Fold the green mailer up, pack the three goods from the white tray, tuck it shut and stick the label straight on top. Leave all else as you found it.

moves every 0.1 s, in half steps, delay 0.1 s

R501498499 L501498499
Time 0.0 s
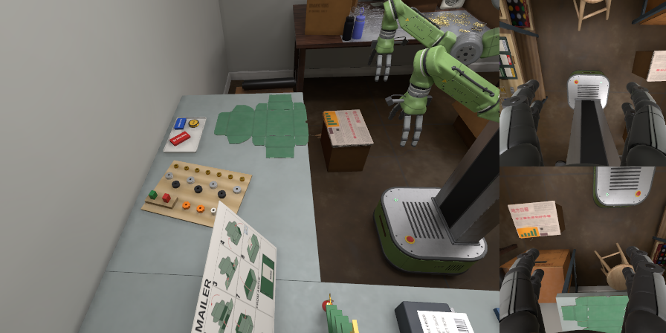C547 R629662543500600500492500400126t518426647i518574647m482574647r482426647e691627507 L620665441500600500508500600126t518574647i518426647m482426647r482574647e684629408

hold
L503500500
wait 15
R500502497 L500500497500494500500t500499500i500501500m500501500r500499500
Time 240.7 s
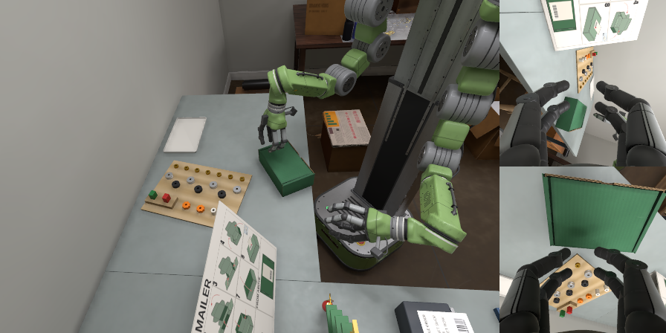C547 R507674432485598491554500416035t518475647i518525647m482525647r482475647e577639477 L551672346412534534468406513040t519528647i518472647m482472647r482528646e641661393

B486560550
B486561550
B486559549
B487556547
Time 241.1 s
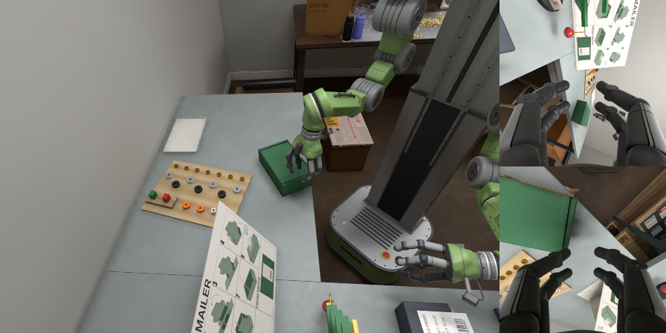C547 R533674395487598489566500424035t518475647i518525647m482525647r482475647e595639450 L589672317408534521467406508040t519528647i518472647m482472647r482528646e671661376

B489551543
B491544537
B492537531
B494529524
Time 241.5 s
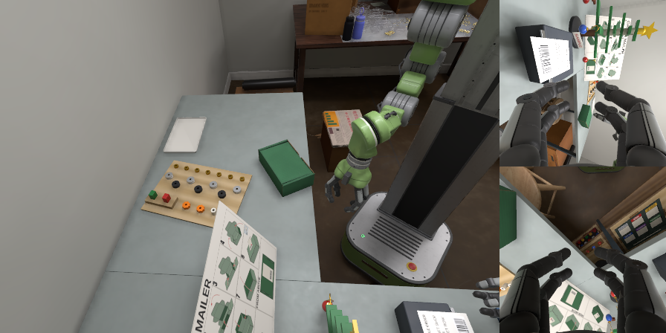C547 R559673368488598487574501433035t518475647i518525647m482525647r482475647e611639432 L624672297406534509466406503040t519528647i518472647m482472647r482528646e696661367

B496519516
B498510508
hold
hold
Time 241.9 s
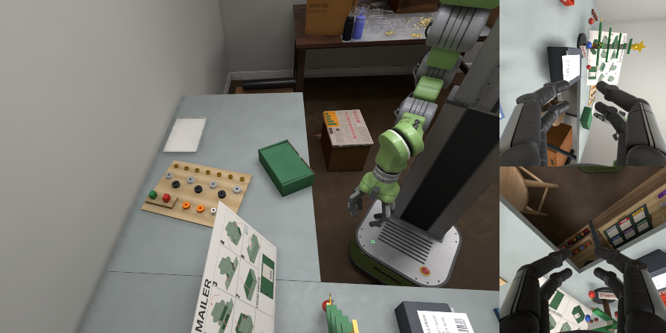C547 R568673359488598487577501436035t518475647i518525647m482525647r482475647e616639427 L636672292406534505466406502040t519528647i518472647m482472647r482528646e702661365

hold
hold
hold
L483530495t500496500i500504500m500504500r500497500
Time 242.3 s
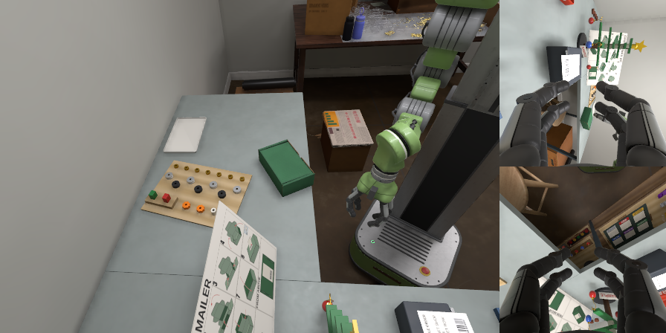C547 R567674360489598487577500436035t518475647i518525647m482525647r482475647e616639427 L634672292406534505466406502040t519528647i518472647m482472647r482528646e702661365

L457562491t500495500i500506500m500506500r500495500
L447574490500502500500t500495500
L446570492t500496500i500504500m500505500r500495500
L449556495t500497499i500505498m500505498r500496499
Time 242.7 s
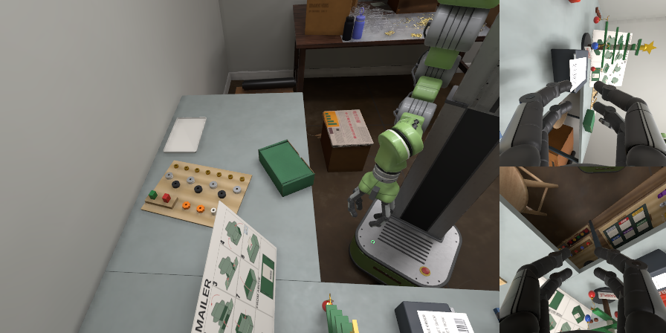C547 R567674360489598487577500436035t518475647i518525647m482525647r482475647e616639427 L626684290406534507466406502030t519523647i518477647m482477647r482524646e700661361

L452538500t500492497i500512496m500512496r500489497
L453524504t499500500i500501500m500501500r500499500
L458514505t500502501m500498501r500501501
L475508504i500494502
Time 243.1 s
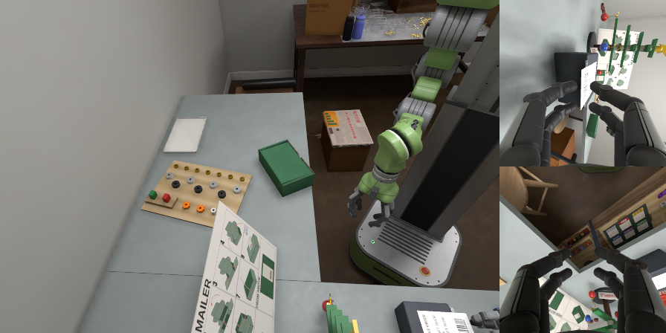C547 R567674360489598487577500436035t518475647i518525647m482525647r482475647e616639427 L615692290406534507466406502019t518518645i518484645m482483645r482518645e697660359

hold
hold
hold
Lt500495500i500505500m500504500r500495500
hold
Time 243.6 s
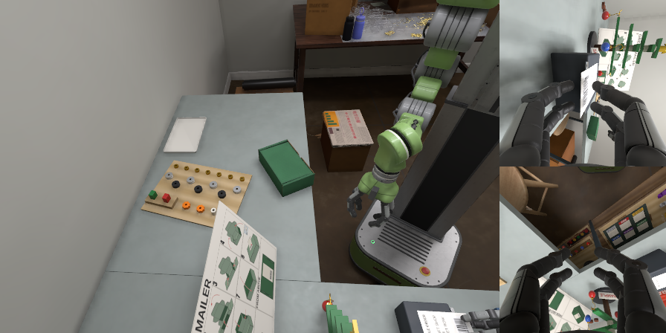C547 R567674360489598487577500436035t518475647i518525647m482525647r482475647e616639427 L613693290406534506466406502026t519521647i518479647m482480646r482521646e696660359

Lt500495500i500505500m500505500
Lt500495500i500505500m500505500r500495500
Lt500495500i500505500m500505500r500495500
Lt500495500i500505500m500505500
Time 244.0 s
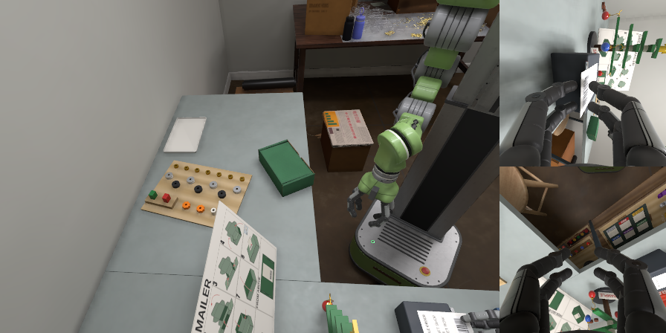C547 R567674360489598487577500436035t518475647i518525647m482525647r482475647e616639427 L613693290406534506466406502013t519514647i518485647m482485646r482515646e696660359

Lt500495500i500505500m500505500r500495500
Lt500495500i500505500m500505500r500495500
Lt500495500i500505500m500505500r500495500
Lt500495500i500505500m500505500r500495500
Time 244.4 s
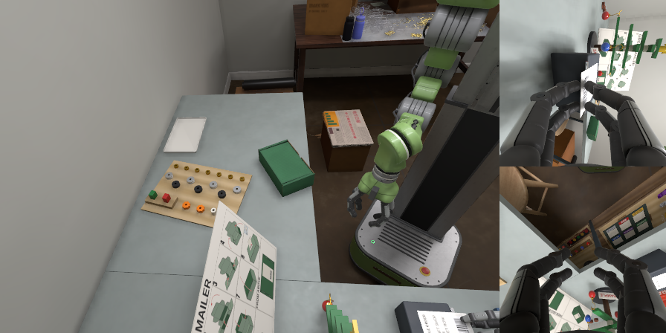C547 R567674360489598487577500436035t518475647i518525647m482525647r482475647e616639427 L613693290406534506466406502002t519508647i518491647m482491647r482509647e696660359

Lt500499500i500501500m500501500r500499500
Lt500493496i500510495m500509495r500491495
Lt500487493i500519490m500518490r500482490
Lt500483491i500524486m500523487r500477487
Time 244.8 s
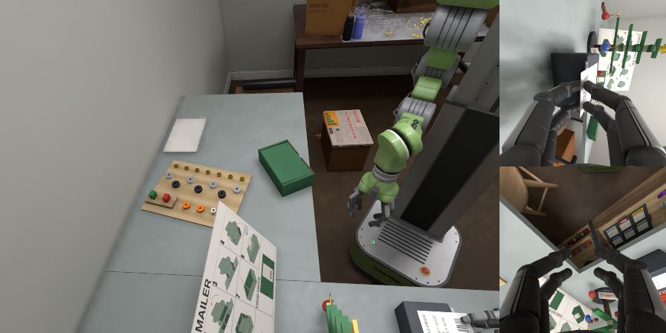C547 R567674360489598487577500436035t518475647i518525647m482525647r482475647e616639427 L613693290406534506466406502000t519507647i518493646m482493646r482507646e696660359

Lt500484491i500522487
L507486501m500521488
L516460500i500521488
L530434500
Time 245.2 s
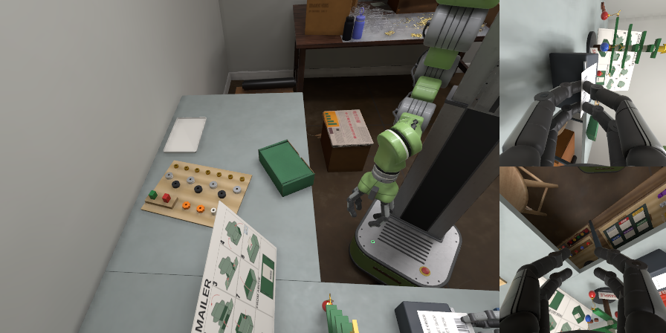C547 R567674360489598487577500436035t518475647i518525647m482525647r482475647e616639427 L613691290406534506466406502000t519506646i518495645m482495645r482506645e697660359

L541414499
L532406494498492509500
L515408484496476523500
L499416477492464533500
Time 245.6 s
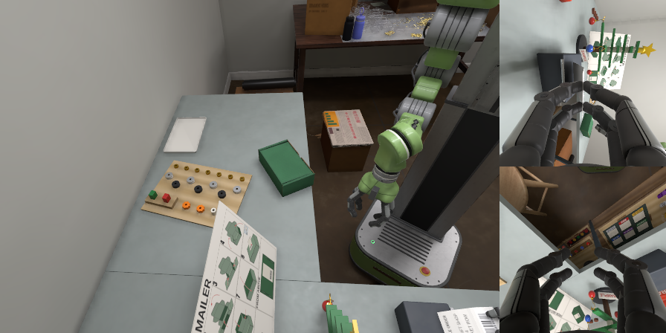C547 R567673360489598487577500436035t518475647i518525647m482525647r482475647e616639427 L620673288405530501470405502000t519506646i518495645m482495645r482506645e700661364

L492430476490456539500
L493440478487450539500
L502446483487446536500
L512454489489442530500
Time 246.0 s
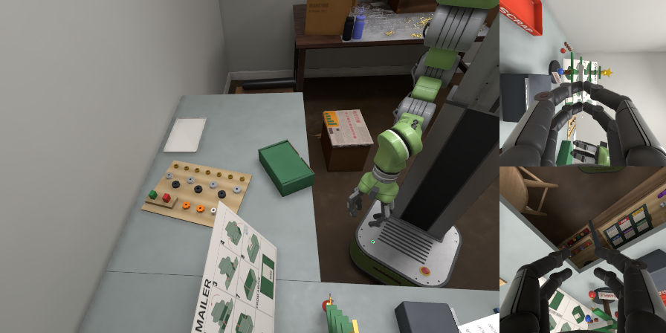C547 R567674360489598487577500436035t518475647i518525647m482525647r482475647e616639427 L619658282406504467495400504000t519506646i518495645m482495645r482506645e703663378

L520466496492438525500m500519490
L526486507497440519500
L528510517502444510500
L526524528503450505500
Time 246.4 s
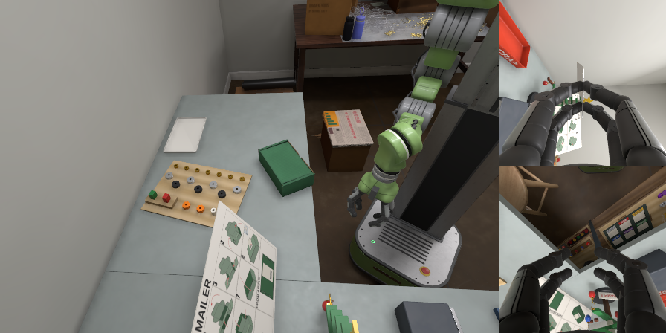C547 R567674360489598487577500436035t518475647i518525647m482525647r482475647e616639427 L624652281428489431508401508000t519506646i518495645m482495645r482506645e710662391

L512532562507456501500
L493546598514462494500
L477550622516476488500
L468540629513492488500
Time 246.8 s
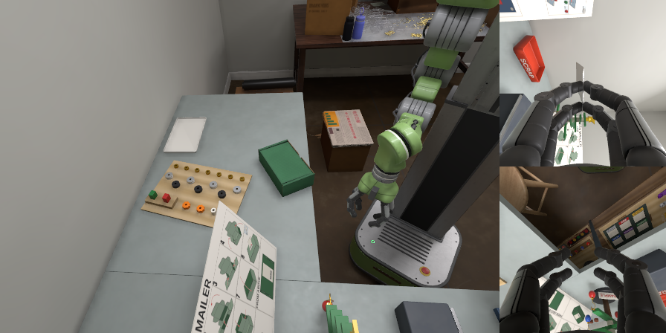C547 R567674360489598487577500436035t518475647i518525647m482525647r482475647e616639427 L625661296452496412503400503000t519505646i518495645m482495645r482506645e722657391

L464530628512504489500
L462524630512510492500
L467520634511514494500
L471518635511518494500
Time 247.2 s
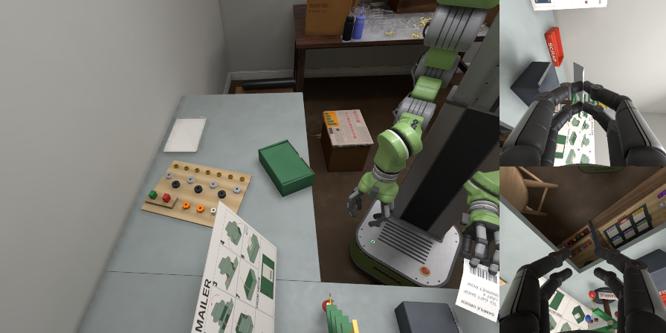C547 R567674360489598487577500436035t518475647i518525647m482525647r482475647e616639427 L618667324450508414496400493000t519505646i518495645m482495645r482506645e726656382

L475514636511522494500
L481510630511522494500
L490506587507514495500
L495502533
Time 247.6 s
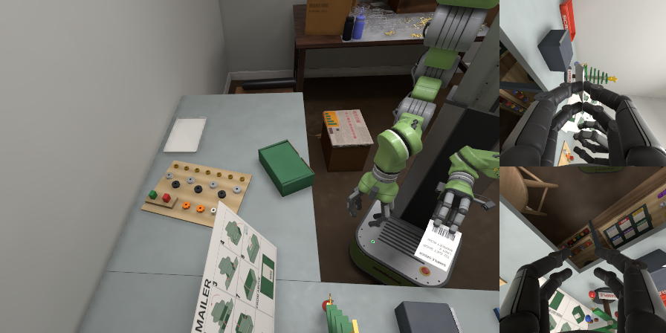C547 R567674360489598487577500436035t518475647i518525647m482525647r482475647e616639427 L613671351439517423490401487000t519505646i518495645m482495645r482506645e724656375

L498498506
L500498500500502500500
L501498501
hold
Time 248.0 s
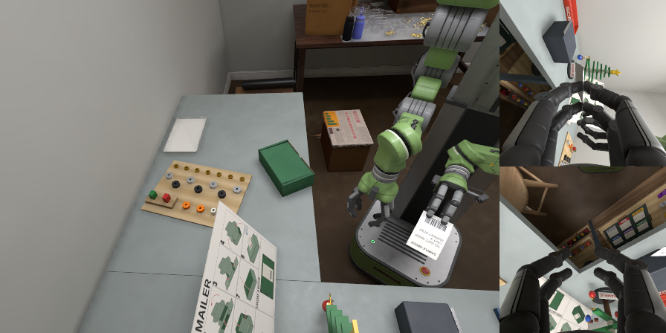C547 R567674360489598487577500436035t518475647i518525647m482525647r482475647e616639427 L613671353438517424489402487000t519505646i518495645m482495645r482506645e724656374

hold
hold
hold
L499498501
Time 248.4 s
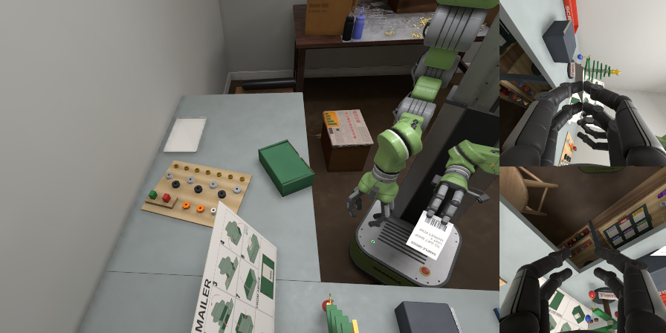C547 R567674360489598487577500436035t518475647i518525647m482525647r482475647e616639427 L613671353438517424489402487000t519505646i518495645m482495645r482506645e724656374

hold
hold
hold
B500498498
